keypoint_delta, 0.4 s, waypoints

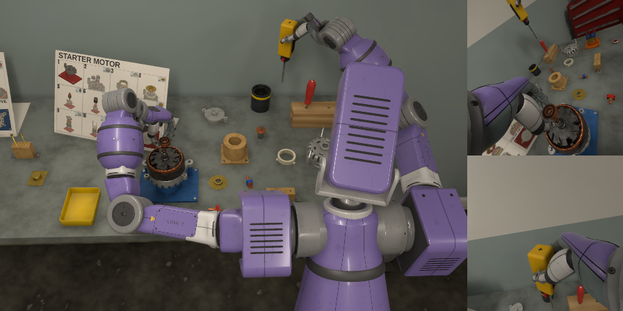R 181 724 1166, -64 71 30, 30 -13 95, 34, tips 24 28 127, 21 79 127, 3 75 128, -13 71 123. L -192 932 931, 0 100 0, -69 0 -73, 24, tips 17 -26 124, 24 -68 126, 6 -61 125, -10 -43 55. Base. Camera 1151, 2 73 68, 100 -2 0

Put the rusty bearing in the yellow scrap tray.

R500499500505499513496502486t495540484i500484498m501486497r501489498 L480484493515499507485499491t500484496i497516495m500502499r500501500 B500500500
